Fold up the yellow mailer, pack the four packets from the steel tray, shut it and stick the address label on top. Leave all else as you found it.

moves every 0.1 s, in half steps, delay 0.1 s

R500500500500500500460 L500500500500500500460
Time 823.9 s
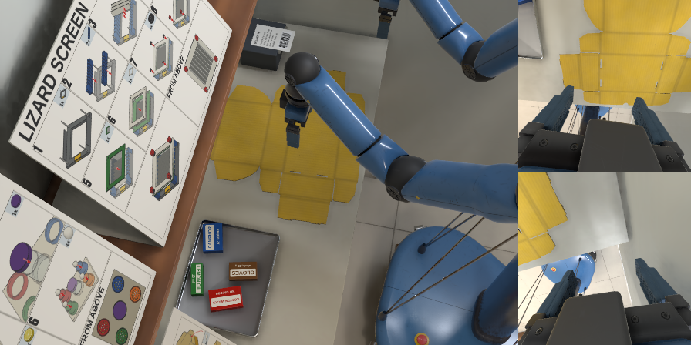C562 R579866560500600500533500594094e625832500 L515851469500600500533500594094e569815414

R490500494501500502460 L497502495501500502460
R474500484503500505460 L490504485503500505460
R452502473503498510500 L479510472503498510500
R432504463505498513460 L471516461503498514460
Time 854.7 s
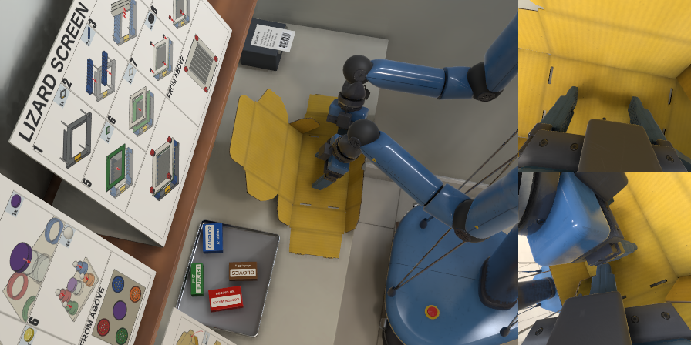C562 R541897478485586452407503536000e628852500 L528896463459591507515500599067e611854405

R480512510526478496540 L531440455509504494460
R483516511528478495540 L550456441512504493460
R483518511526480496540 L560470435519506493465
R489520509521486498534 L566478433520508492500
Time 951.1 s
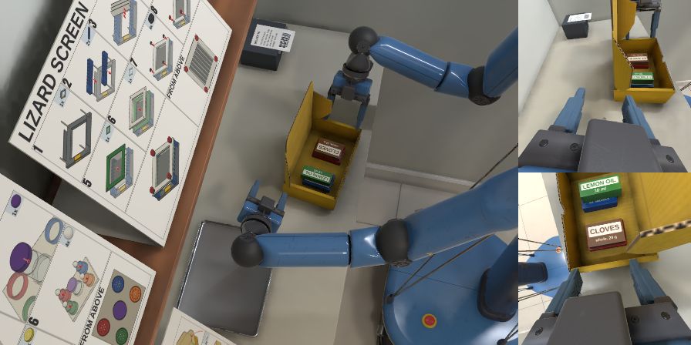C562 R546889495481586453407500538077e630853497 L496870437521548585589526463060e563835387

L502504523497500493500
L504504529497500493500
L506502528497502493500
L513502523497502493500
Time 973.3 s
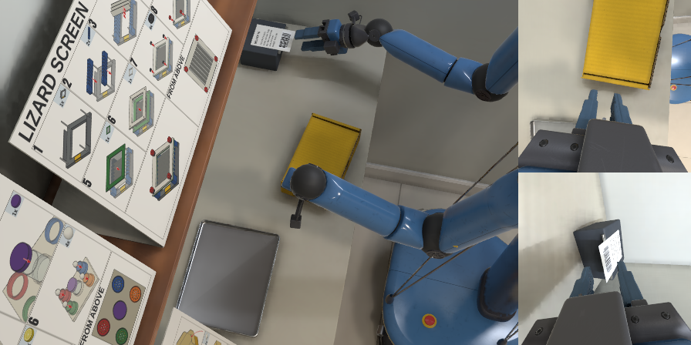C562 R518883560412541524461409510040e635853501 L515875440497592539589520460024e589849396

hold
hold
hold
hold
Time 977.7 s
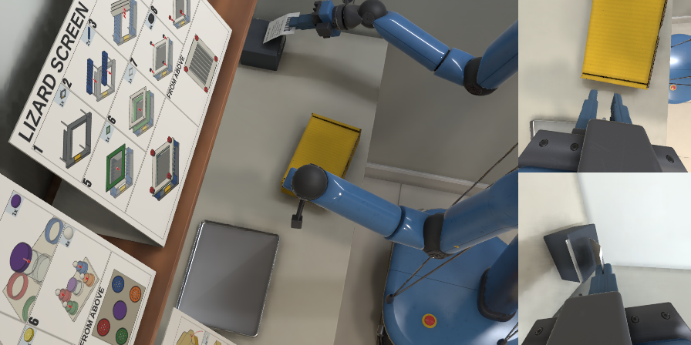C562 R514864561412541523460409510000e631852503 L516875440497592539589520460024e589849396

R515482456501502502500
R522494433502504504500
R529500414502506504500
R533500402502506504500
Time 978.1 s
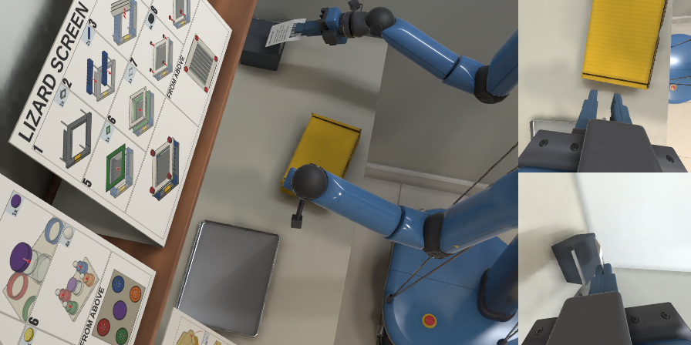C562 R519862548412539526462408511000e640854496 L516875440497592539589520460024e589849396

R535500397500504504500
R535500397500504504500
R534502399502504504500
R534502399502504504500
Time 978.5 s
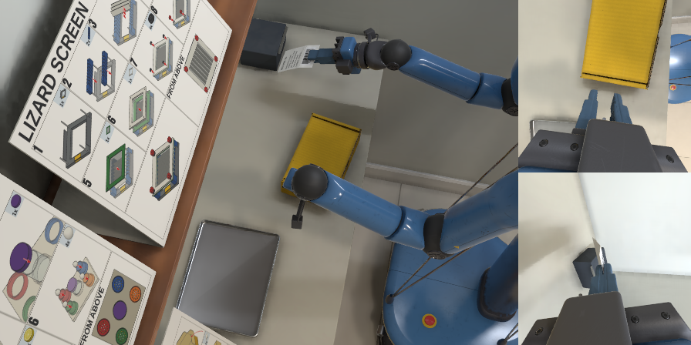C562 R526862525412537530465407511000e655855489 L516875440497592539589520460024e589849396

R533502397500504504500
R533502397500506504500
R533502397502506504500
R533500397502504504500
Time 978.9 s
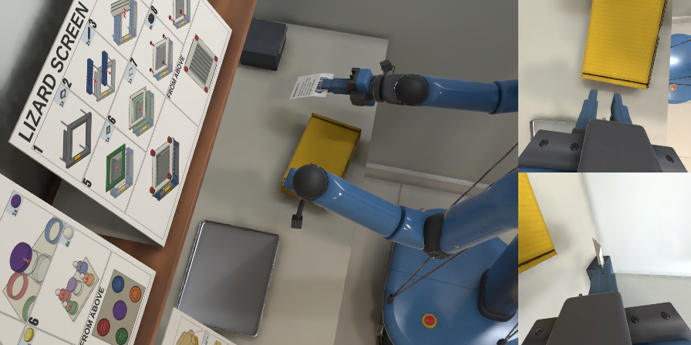C562 R534862502412534534468406512000e664854493 L516875440497592539589520460024e589849396

R531502398501504502500
R526504398499504503500
R509508399499504503500
R492516405
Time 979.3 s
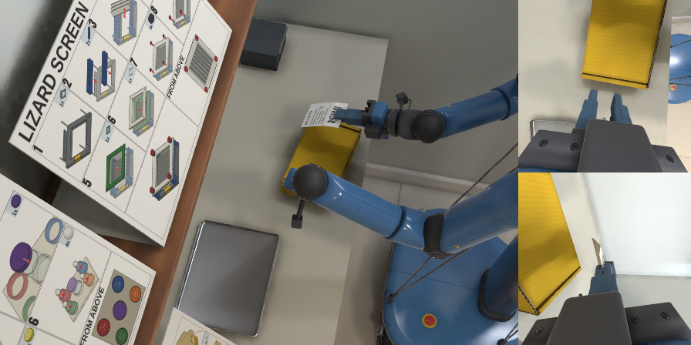C562 R540863479413531537472405512000e660854496 L516875440497592539589520460024e589849396

R483532429
R483546457 L499500503
R491548480 L503500516495500498500
R499542494 L507502530489498496500
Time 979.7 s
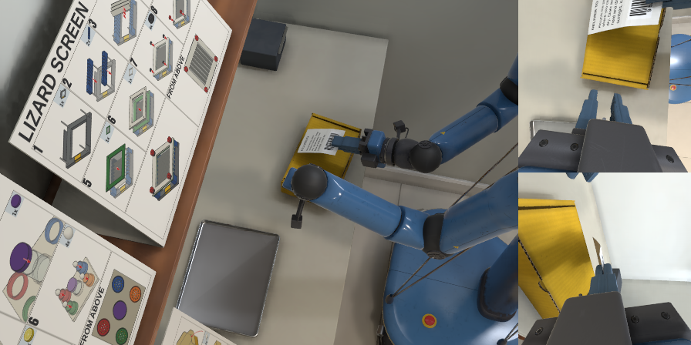C562 R537871468413531538471405512000e653855493 L516875441497593538590519460024e589849397

R504536500498500496500 L511504550483498497500
R506532499498500495500 L514508564478498495500
R509530496497500493500 L517510576475496494500
R511528495495500489500 L520514583477496493500
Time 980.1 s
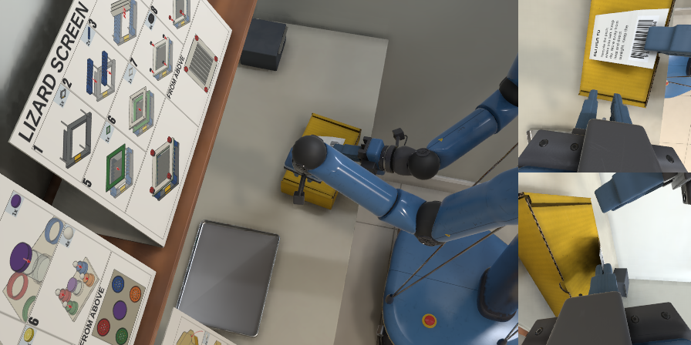C562 R538879467414535537468406514000e653855493 L519877455501597522591509460024e585846406

R511528495494500487500 L524520582484498494500
R511524495497500488500 L526526572492500497500
R507514497 L524526553497500499500
R504504498499498498500 L517524534
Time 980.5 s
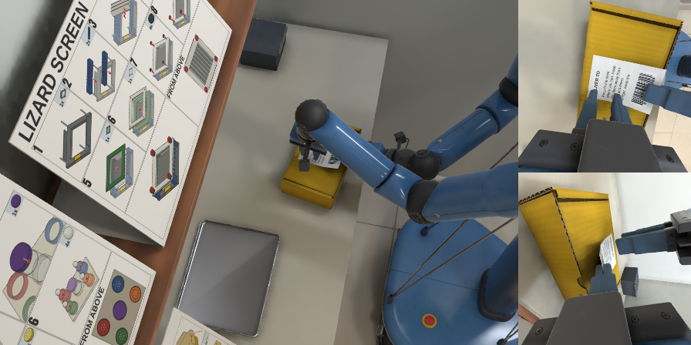C562 R540884467417542536461409516000e653855493 L524882470504599514592502460024e584843415

L507522516
L502520504
L500520500
L500518500
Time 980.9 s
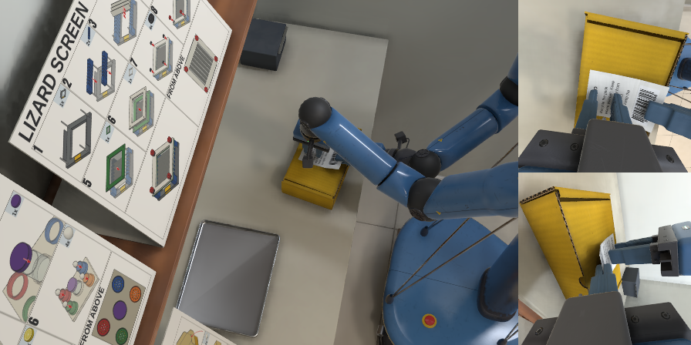C562 R540884466417543536461409516000e653855493 L525887473504599514592502460024e585843415

L501514497
hold
hold
R500494500500502500514
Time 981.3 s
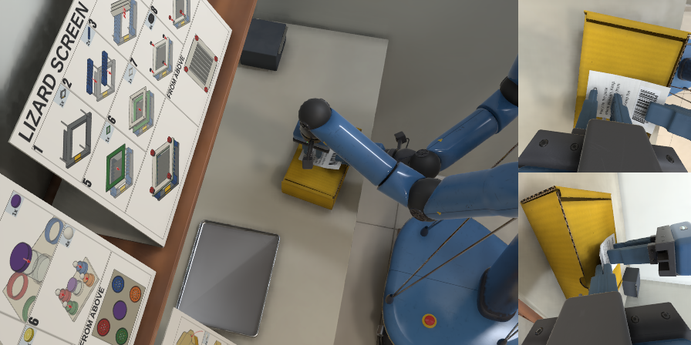C562 R540884466417543536461410516000e653855493 L525887473504599514592502460024e584843415

R500492500
R500492500
L500510500
hold
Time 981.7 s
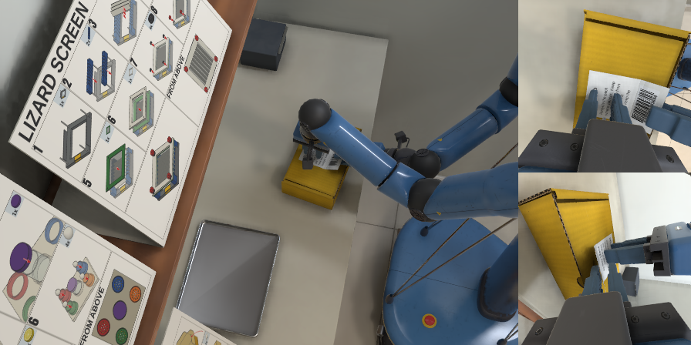C562 R540883466417543536461410517014e653855493 L525887472503599514592503460024e585843415

hold
R507500497499500498500
R516498493498500496500 L500510500500500500500
R522496490498500495500
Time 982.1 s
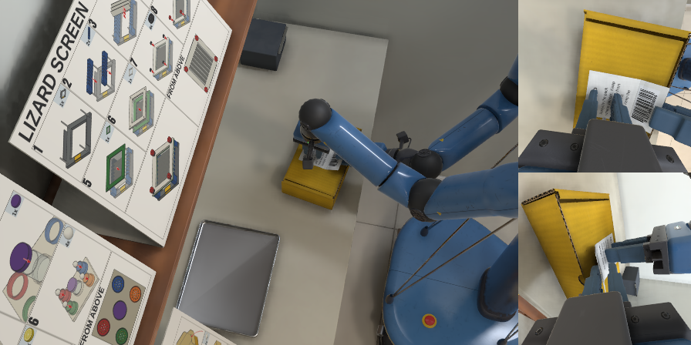C562 R542883465418544536460410517014e654855493 L525887472503599514592503460024e585843415

R523496492497500493540 L500508500
R519490507495500489540 L502496499
R516484526493500484540 L505484498
R516476550490500478540 L520480491
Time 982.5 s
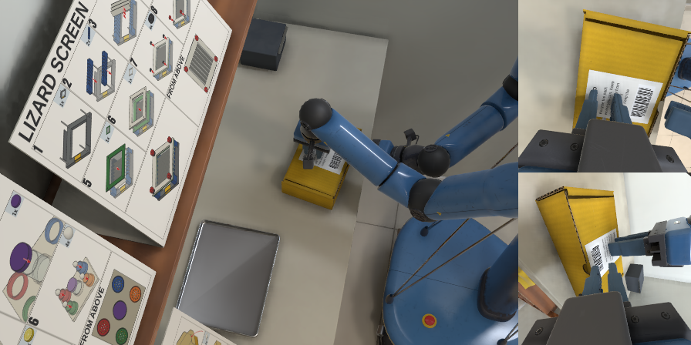C562 R547880467422552534452415521014e656855495 L526886472503599514592503460024e585843415

R519472572488500474540 L538484483
R520472588488500474540 L546492481
R519474597491500475540 L543500483
R517474600491500475540 L526512488
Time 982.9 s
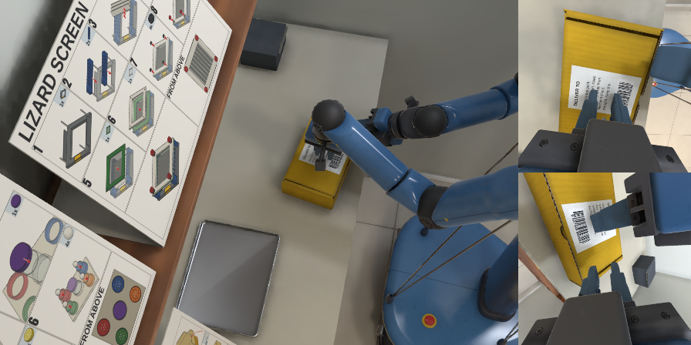C562 R551874486434569528436428527036e663854495 L535884468503599514592503460024e592847411

R517476600490502474540 L509522496
R513478593491502475540 L500522500
R510480581491500480530 L497516499
R510486561493500485500
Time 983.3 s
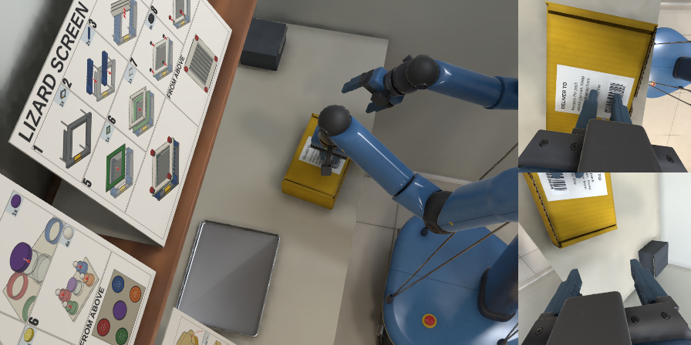C562 R554869506447582522425443532093e658855490 L536888468503599514592503460024e593848409

R508490542498502490500 L502502499500500500540
R503496521499502494500 L502490499500500500540
R501498506 L498474496500500500540
R500500500 L494454487502500504540
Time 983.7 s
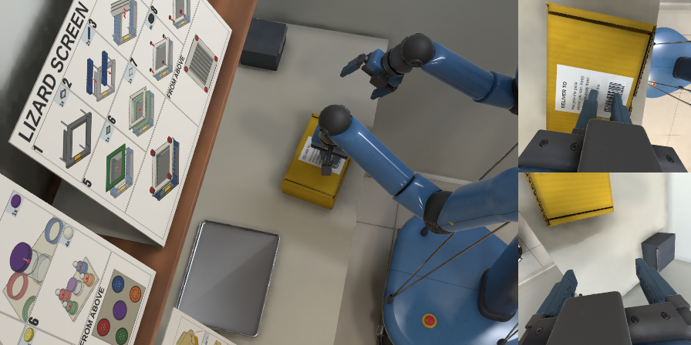C562 R555868512451585520422447534094e654855490 L536885468503599514592503460032e593848410

L493446470505500506540
L487452447509502511540
L482464425513502514533
L477474414515502518500
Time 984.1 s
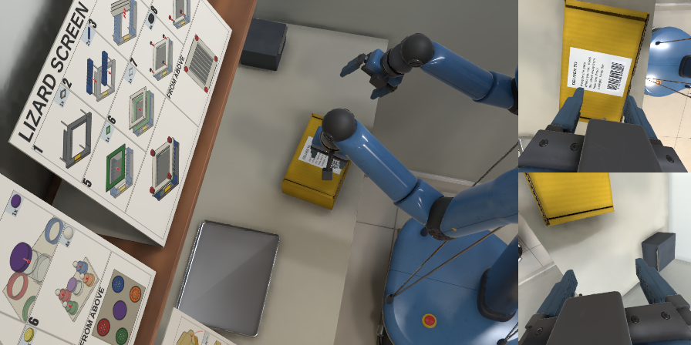C562 R556868512451585521422447534094e654855490 L533875457495598521591513460064e596850403

L476478412515502519500
L476478412515502519500
L477478414515500518500
L481480423514500516500
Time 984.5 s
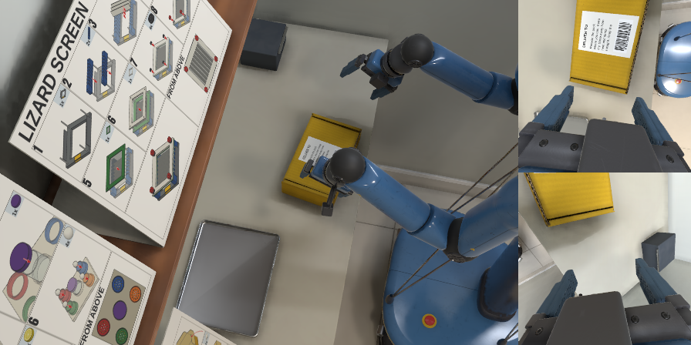C562 R555868511451585521422447534094e654855490 L527870437481592533587531462094e604853393

L484484435511502515500
L487488451508502512500
L490490467505500506500
L495496485
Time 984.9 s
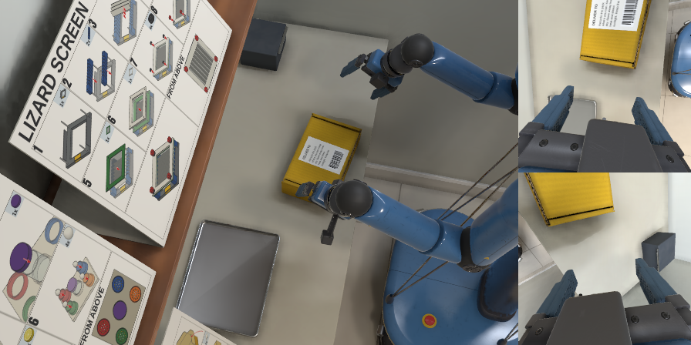C562 R556868511451585521422447534094e654855490 L524867425474588540583541463094e608854389

hold
hold
hold
hold
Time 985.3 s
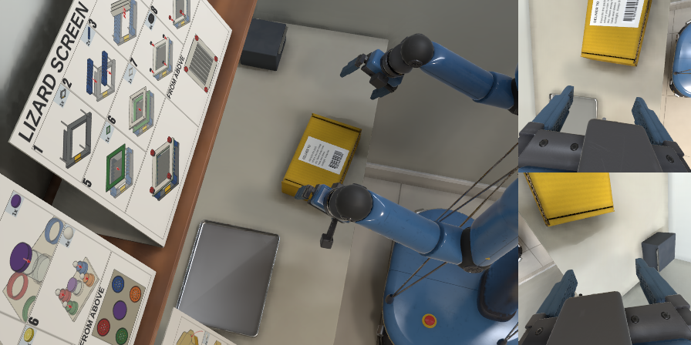C562 R555868512451585521422447534094e654855490 L524867425474588540583541464094e608854389

hold
hold
hold
hold
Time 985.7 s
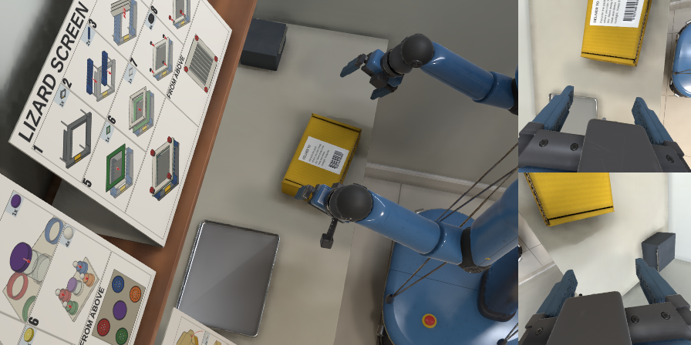C562 R555868511451585521422447534094e654855490 L524867425474588540583541464094e608854389

hold
hold
hold
hold
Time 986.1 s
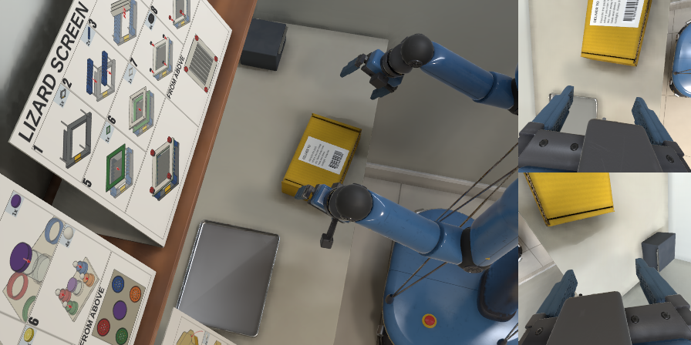C562 R555868512451585521422447534094e654855490 L524867425474588540583541464094e608854389

done
